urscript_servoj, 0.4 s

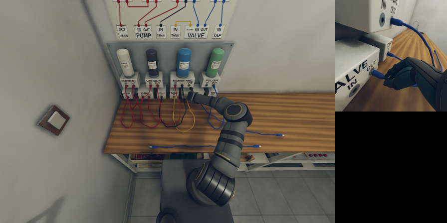R joints 36 69 54 84 68 -68 -22, 636 -104 878, 53 0 -85, 0 -100 0, 4, tips 12 30 105, 19 47 105, 5 48 106. Torso joints 573. Base. Head 0 52. Camera 13 158 1538, 62 0 -79, 0 -100 0
servoj([0.6255, 1.1960, 0.9435, 1.4596, 1.1793, -1.1931, -0.3898])
rq_move(242)
set_thumb([0.012, 0.030, 0.105])
set_index([0.019, 0.047, 0.105])
set_middle([0.005, 0.048, 0.106])
set_torso([0.573])
set_base([0.000, 0.000, 0.0000])
set_head([-0.0008, 0.9091])

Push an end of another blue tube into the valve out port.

servoj([0.5798, 1.2326, 0.9375, 1.3617, 1.1846, -1.1799, -0.4341])
rq_move(246)
set_thumb([0.013, 0.032, 0.105])
set_index([0.020, 0.046, 0.105])
set_base([0.000, 0.000, 0.0002])
